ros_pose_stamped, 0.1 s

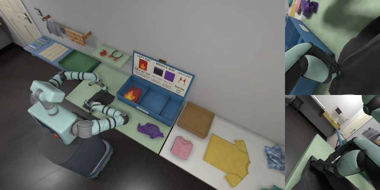R 303 75 74, 4 40 -92, 10 91 40, 0, tips 14 38 103, 18 47 106, 2 42 103. L 513 13 111, 24 14 -96, 11 98 17, 0, tips 14 -36 102, 17 -47 105, 3 -42 103. Base. Camera -83 -767 1385, 48 28 -83, 51 -86 1
right_pose: {position: {x: 0.3029, y: 0.0753, z: 0.0742}, orientation: {x: 0.055, y: 0.978, z: 0.203, w: 0.009}}
right_gripper: {position: 0.0000}
right_thumb: {thumb_x: 0.0135, thumb_y: 0.0384, thumb_z: 0.1027}
right_index: {index_x: 0.0176, index_y: 0.0471, index_z: 0.1055}
right_middle: {middle_x: 0.0019, middle_y: 0.0422, middle_z: 0.1033}
left_pose: {position: {x: 0.5132, y: 0.0129, z: 0.1106}, orientation: {x: 0.065, y: 0.988, z: 0.077, w: 0.117}}
left_gripper: {position: 0.0000}
left_thumb: {thumb_x: 0.0143, thumb_y: -0.0364, thumb_z: 0.1025}
left_index: {index_x: 0.0173, index_y: -0.0475, index_z: 0.1052}
left_middle: {middle_x: 0.0028, middle_y: -0.0421, middle_z: 0.1028}
base: {forward: 0.0000, left: 0.0000, turn_left: 0.000}

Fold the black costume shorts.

right_pose: {position: {x: 0.3013, y: 0.0639, z: 0.0651}, orientation: {x: 0.055, y: 0.974, z: 0.221, w: 0.010}}
right_thumb: {thumb_x: 0.0167, thumb_y: 0.0632, thumb_z: 0.0884}
right_index: {index_x: 0.0162, index_y: 0.0252, index_z: 0.0944}
right_middle: {middle_x: 0.0036, middle_y: 0.0359, middle_z: 0.0998}
left_pose: {position: {x: 0.5113, y: -0.0052, z: 0.0971}, orientation: {x: 0.066, y: 0.987, z: 0.086, w: 0.121}}
left_thumb: {thumb_x: 0.0163, thumb_y: -0.0613, thumb_z: 0.0883}
left_index: {index_x: 0.0163, index_y: -0.0267, index_z: 0.0950}
left_middle: {middle_x: 0.0037, middle_y: -0.0364, middle_z: 0.0996}
base: {forward: 0.0000, left: 0.0002, turn_left: 0.000}
